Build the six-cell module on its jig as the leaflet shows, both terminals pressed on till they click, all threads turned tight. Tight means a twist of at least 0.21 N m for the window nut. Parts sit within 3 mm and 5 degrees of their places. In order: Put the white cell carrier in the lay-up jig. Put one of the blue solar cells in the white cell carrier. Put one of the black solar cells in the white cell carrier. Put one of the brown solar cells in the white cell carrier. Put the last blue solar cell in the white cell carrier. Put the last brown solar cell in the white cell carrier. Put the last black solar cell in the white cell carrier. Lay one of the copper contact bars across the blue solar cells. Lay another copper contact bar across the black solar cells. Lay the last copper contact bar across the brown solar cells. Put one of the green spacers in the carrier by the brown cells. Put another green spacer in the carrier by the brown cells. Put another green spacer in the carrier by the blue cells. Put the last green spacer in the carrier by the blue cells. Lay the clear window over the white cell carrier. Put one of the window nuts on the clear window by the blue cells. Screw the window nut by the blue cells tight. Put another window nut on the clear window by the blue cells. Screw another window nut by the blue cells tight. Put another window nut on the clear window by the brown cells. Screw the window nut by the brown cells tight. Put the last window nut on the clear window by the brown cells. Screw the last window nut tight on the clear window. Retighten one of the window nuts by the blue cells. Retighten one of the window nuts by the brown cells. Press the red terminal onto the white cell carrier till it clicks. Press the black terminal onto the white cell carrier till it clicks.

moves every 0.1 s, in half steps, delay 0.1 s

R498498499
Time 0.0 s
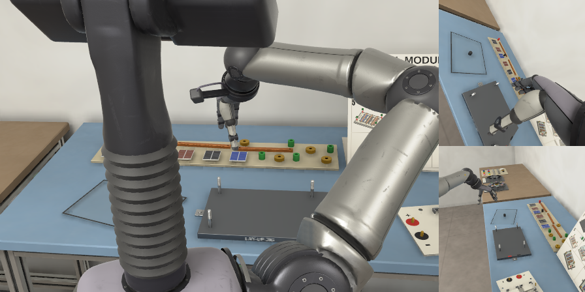C527 R500609477500600500480500598081t513490603i518589604m503590605r489590602e561566403

R498492499
R498478499e500482500
R498462499e500464500
R497448498e500448500
R497450498e502448501
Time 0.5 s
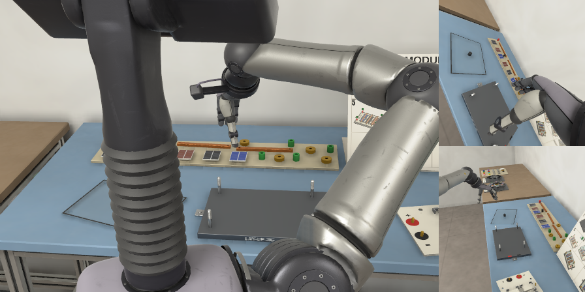C527 R500605477500600500480500598081t513490603i518589604m503590605r489590602e561562403

R497462498e502460501
R498480499
hold
hold
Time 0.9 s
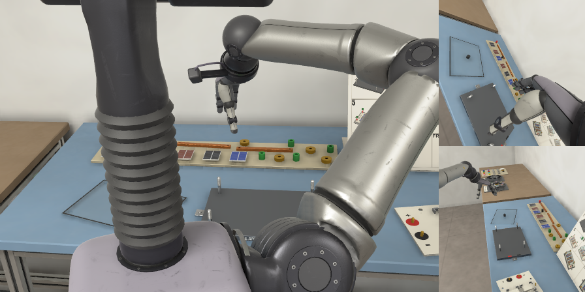C527 R500600477500600500480500598081t513490603i518589604m503590605r489590602e561557403

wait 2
R495498497
R492502494496498502500
R485508490493494507500
R479514485488492511500e497500501
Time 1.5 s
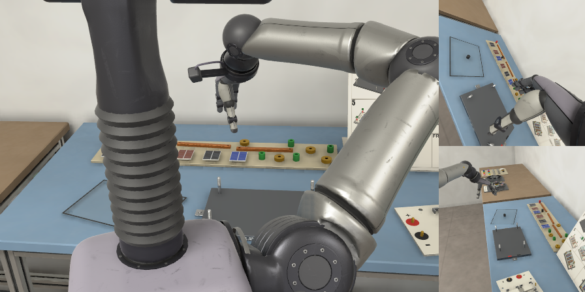C527 R499601476499600499479501598081t513490603i518589604m503590605r489590602e561557403

R470518480484490516500e497498501
R461520475481488521500e494496501
R454522471479486527500e496498502
R448522469476486532500e495500504
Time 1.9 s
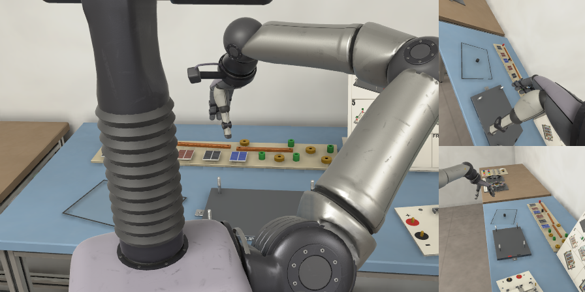C527 R494604472489599489472508596081t513490603i518589604m503590605r489590602e560557404

R444518468474486538500e495500504
R438512470473488542500e494500505
R436504473473492549500e495500507
R436498480475498553500e495500507
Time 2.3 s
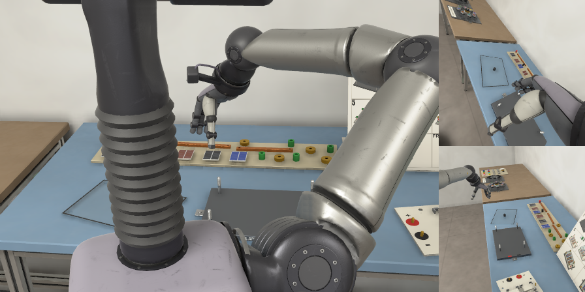C527 R485606468473593476464514592081t513490603i518589604m503590605r489590602e559556405

R438490491477504557500e495500507
R443486505479512558500e493500507
R452480520481522560500e493500507
R463478535482532561500e493500507
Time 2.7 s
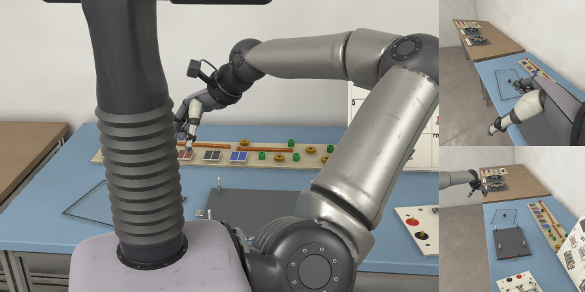C527 R475605466446577466462514591081t513490603i518589604m503590605r489590602e558556406

R478480553485542557500e493500507
R495486570485550553500e492500509
R514496582486560544500e492500509
R536508596485570536500e492500509
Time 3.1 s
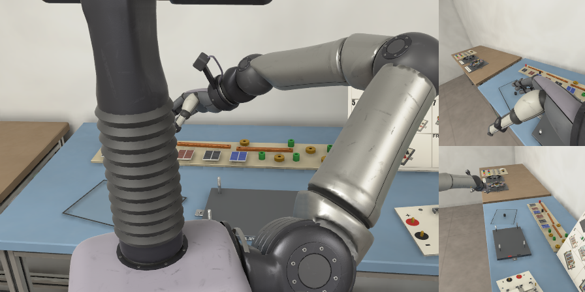C527 R471601475420554475478512597081t513490603i518589604m503590605r489590602e556556407

R566524609487582525500e492500509
R594542614486590513500
R621562606483596500500e490502508
R639582587476596488500e492502509
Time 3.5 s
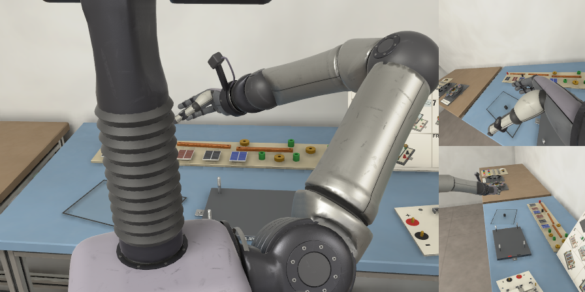C527 R481604493409541509518519597081t513490603i518589604m503590605r489590602e555556409

R653598560466594479500e492502509
R658610529457588475500e492502509
R656614499448580469500e492502509
R655606476448572459500e493502507
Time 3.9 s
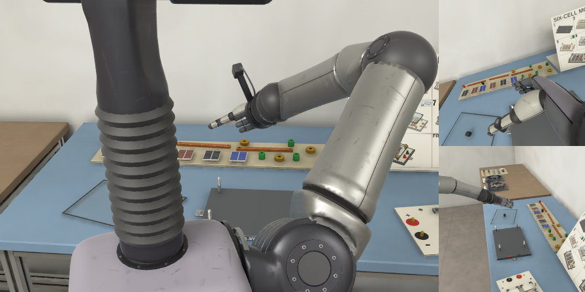C527 R505620504427554542563530571081t513490603i518589604m503590605r489590602e554557410

R653590458448564449500e493502507
R648572444448554445500e494504508
R637558432445548445500e495504507
R618544424445542450500e495504507
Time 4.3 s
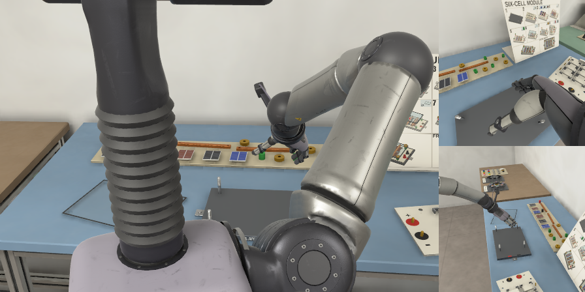C527 R530635498460581543589525537081t513490603i518589604m503590605r489590602e553557411

R602532420446536455500e495504507
R585522420450530463500e495502507
R568514423453526470500e497502505
R553506430458522476500e497502505
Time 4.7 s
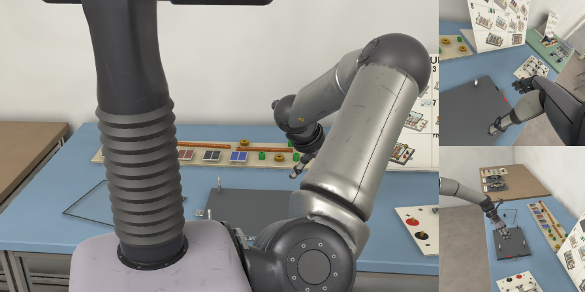C527 R548641485487597523599510513081t513490603i518589604m503590605r489590602e553558411

R541502441465518481500e498504503
R530500453471514485500
R519498465478510490500
R510498478
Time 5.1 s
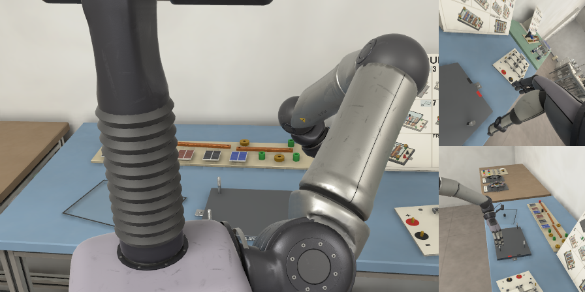C527 R555642475498600504600502502081t513490603i518589604m503590605r489590602e552558412

hold
hold
R499498497
hold
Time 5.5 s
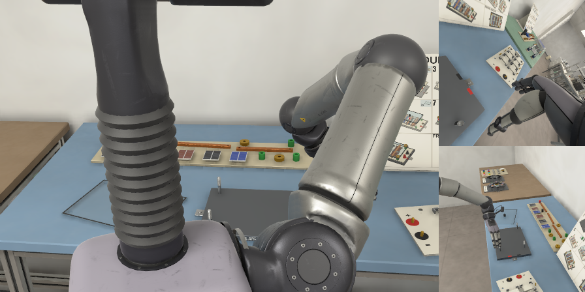C527 R556642473500600500600500501081t513490603i518589604m503590605r489590602e552558412

hold
hold
hold
R497496498
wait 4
B505497494
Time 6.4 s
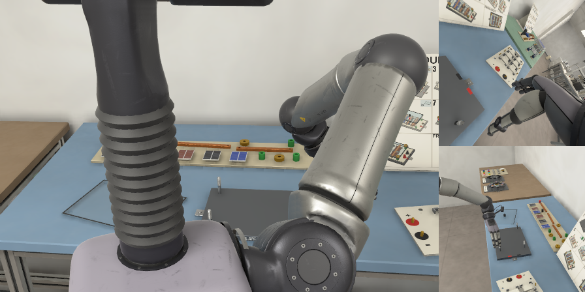C527 R556642473500600500600500501081t513490603i518589604m503590605r489590602e552558412

B516492482
R500500500 B529484467
B540477453
B549471443
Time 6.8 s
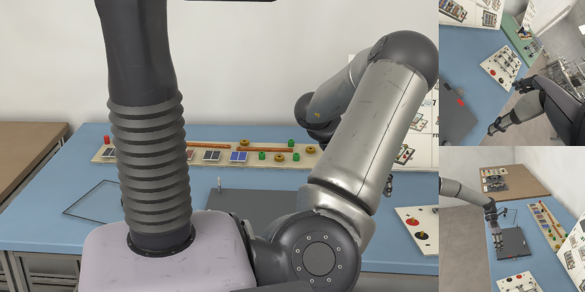C527 R569642477500600501600500492081t513490603i518589604m503590605r489590602e561558417

B554468436
B555467435
B552469438
B547473445
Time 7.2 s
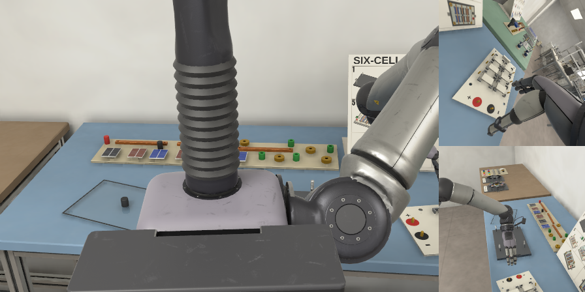C527 R602642484500600500597500475081t513490603i518589604m503590605r489590602e583558425

B538478455
B526485469
B513493484
hold
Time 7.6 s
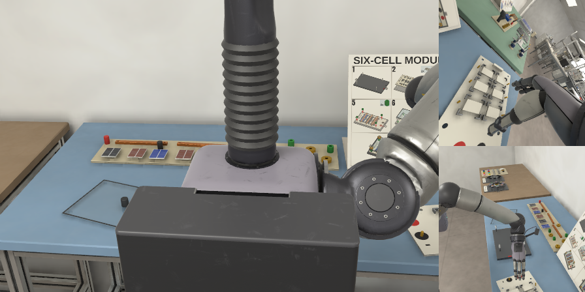C527 R620643485500600500594500465081t513490603i518589604m503590605r489590602e595557427

hold
hold
hold
hold
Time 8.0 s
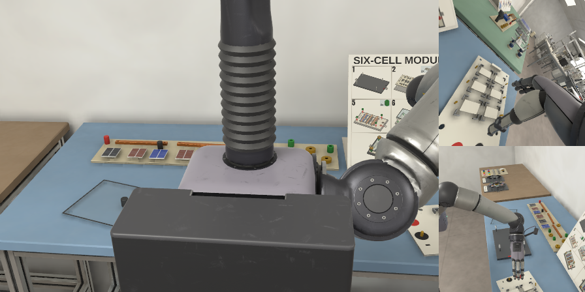C527 R619642484500600500594500465081t513490603i518589604m503590605r489590602e595558428

hold
hold
hold
hold
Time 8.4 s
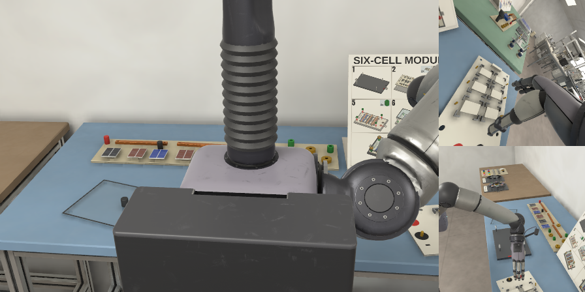C527 R620642484500600500594500465081t513490603i518589604m503590605r489590602e595558428

Ri501500500r500487501
Ri502500500m501500500r500463494
Rm502500500r502448471
Rr502460456
